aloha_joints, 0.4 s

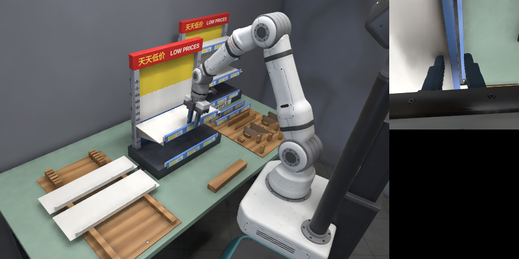R joints 15 26 114 13 40 -103, 533 -93 197, 5 14 -99, -98 21 -2, 28. Torso joints 450. Base. Camera -20 883 937, 40 -72 -57, -84 -53 8
[0.262, 0.458, 1.981, 0.227, 0.707, -1.798, 0.25, 0.450, 0.000, 0.000, 0.000]

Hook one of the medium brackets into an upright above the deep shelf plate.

[0.264, 0.446, 1.978, 0.223, 0.722, -1.794, 0.27, 0.450, 0.000, 0.000, 0.000]
